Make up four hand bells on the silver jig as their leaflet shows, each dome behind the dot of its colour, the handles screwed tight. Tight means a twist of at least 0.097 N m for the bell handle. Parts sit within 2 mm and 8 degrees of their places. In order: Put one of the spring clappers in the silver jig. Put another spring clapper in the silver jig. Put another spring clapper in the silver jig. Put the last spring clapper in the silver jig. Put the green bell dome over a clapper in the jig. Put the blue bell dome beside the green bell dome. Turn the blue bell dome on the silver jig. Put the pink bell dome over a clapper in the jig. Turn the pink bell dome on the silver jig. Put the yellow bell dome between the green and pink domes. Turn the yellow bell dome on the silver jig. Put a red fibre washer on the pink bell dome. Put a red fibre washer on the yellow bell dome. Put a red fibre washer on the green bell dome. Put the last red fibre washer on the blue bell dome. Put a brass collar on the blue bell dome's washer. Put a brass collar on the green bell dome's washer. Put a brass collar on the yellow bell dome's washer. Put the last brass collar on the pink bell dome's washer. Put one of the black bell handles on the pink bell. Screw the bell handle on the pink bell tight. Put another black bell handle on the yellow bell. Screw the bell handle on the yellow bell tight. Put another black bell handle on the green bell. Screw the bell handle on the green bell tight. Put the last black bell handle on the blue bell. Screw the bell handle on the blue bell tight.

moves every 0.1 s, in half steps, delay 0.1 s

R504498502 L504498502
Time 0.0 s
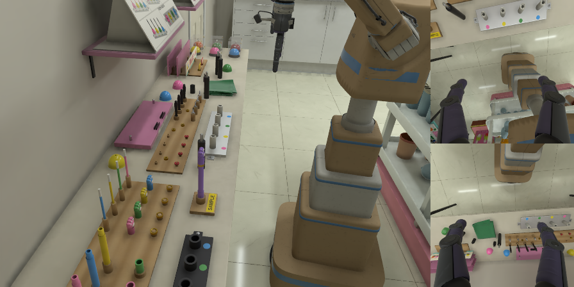C531 R560581616500600500478500402126t500426646i500574647e605510646 L550587525501600500522500598126t500575646i500426647e571514476

L504496502
R504500502e495498502 L502488501e498492504
Re491494505 L503480499e499482502
Re488492508 L504474500e499476502
Re487488510 L504470502e498472504
Re487486510 L504464502e498468504
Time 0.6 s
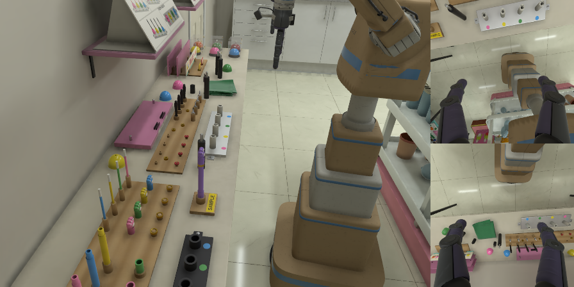C531 R560581616500600500478500402126t500426646i500574647e604509648 L550584525501600500522500598126t500575646i500426647e571511476

Re487484510 L504462502e498464504
Re485484509 L502460501e498462504
Re485484509 L503462499e498464504
Re488486508 L504464500e497468503
Re489488506 L504466502e498470504
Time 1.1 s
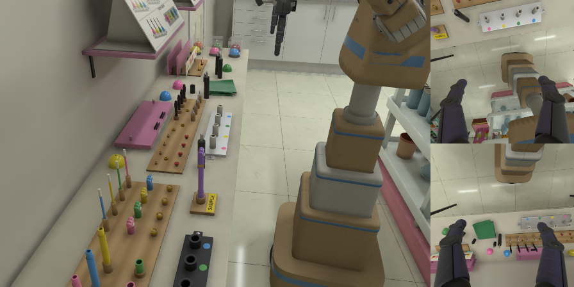C531 R560581616500600500478500402126t500426646i500574647e601504651 L550574525501600500522500598126t500575646i500426647e571501476

Re490490502 L504472502e498476504
R503496499e493492501 L504478500e498482504
L503486499e498490504
hold
hold
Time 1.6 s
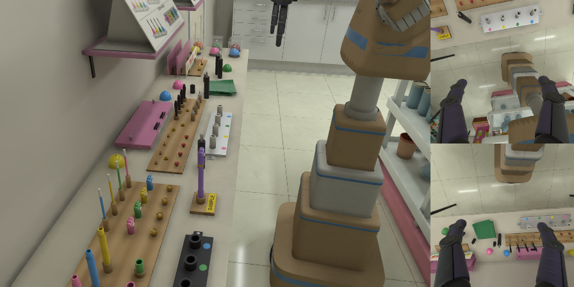C531 R560581616500600500478500402126t500426646i500574647e599501652 L550568525501600500522500598126t500575646i500426647e571495476

R504496502
hold
hold
B501501500
B504506501
B510514503
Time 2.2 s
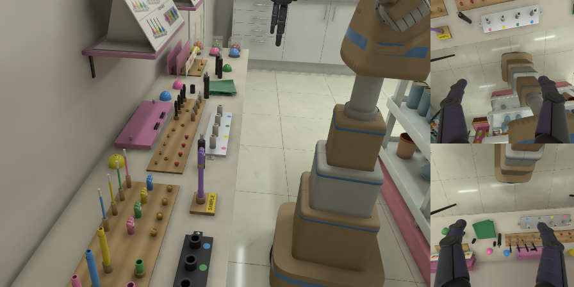C531 R560581616500600500478500402126t500426646i500574647e599501652 L550568525501600500522500598126t500575646i500426647e571495476

B516522505
B521529507
B526536508
B531542509
B534548511
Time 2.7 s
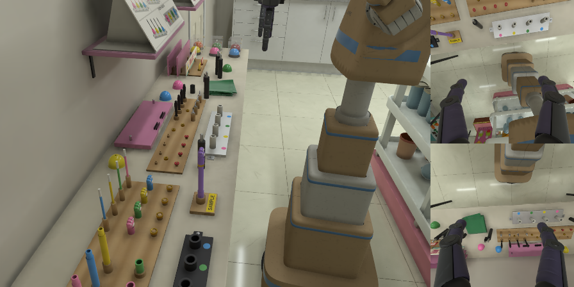C531 R546581603500600500480500402126t500426646i500574647e584501640 L539568512501600500519500598126t500575646i500426647e561495463

B536552512
B538553512
B539553512
B539555512
L504498502 B537553512
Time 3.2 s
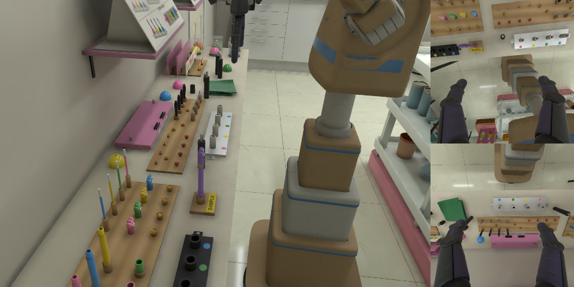C531 R516581572500600500485500401126t500426646i500574647e555501614 L513568481501600500515500599126t500575646i500426647e539495436

B536550511
B533545510
B529540509
B524533508
B520528506
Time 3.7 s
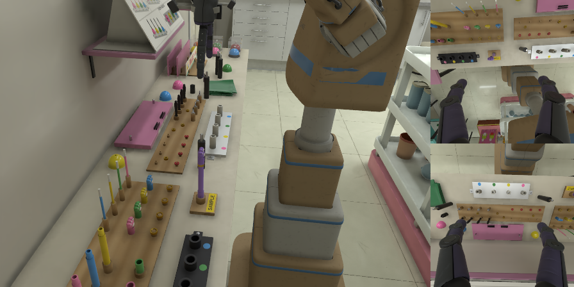C531 R494581548500600501488501401126t500426646i500574647e530501589 L494568457501600500511500599126t500575646i500426647e521495411

B514520504
B508511503
hold
hold
hold
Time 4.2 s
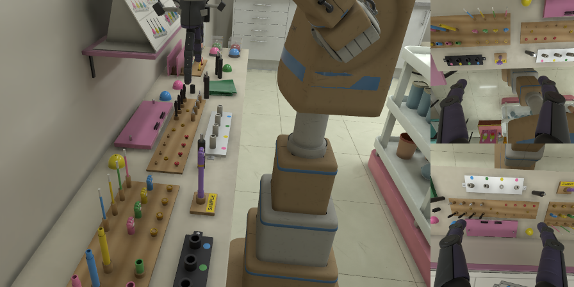C531 R486581539500600500490500401126t500426646i500574647e521501580 L488568448501600500510500600126t500575646i500426647e515494401

hold
hold
hold
hold
hold
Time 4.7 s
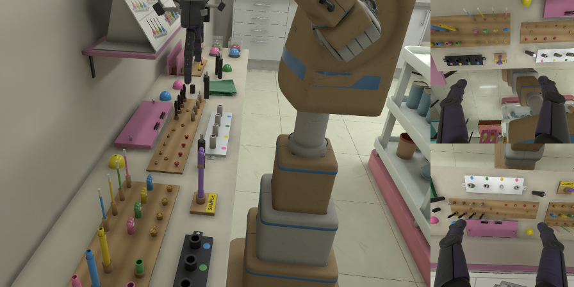C531 R486581539500600500490500401126t500426646i500574647e521501580 L488568448501600500510500600126t500575646i500426647e515495401

hold
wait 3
R504498502
hold
R504500506500496500500t500509500i500491500
R504508517502486501500t500512500i500488500e506496507
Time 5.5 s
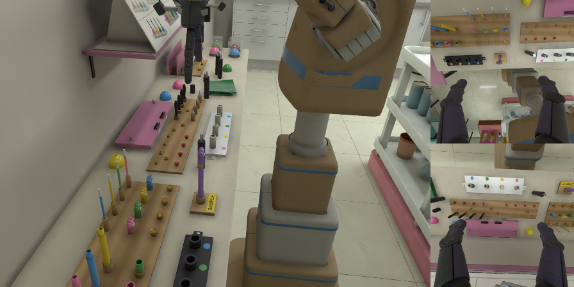C531 R486581539500600500490500401126t500426646i500574647e521501580 L488568448501600500510500600126t500575646i500426647e515495401

R502522536501470503500t500511500i500489500e509494519
R501538557503450503500t500508499i500490499
R502550575503434503500t500506500i500489500
R502558586503424503500t500505500i500489500
R502562586505422502500t500506500i500488500
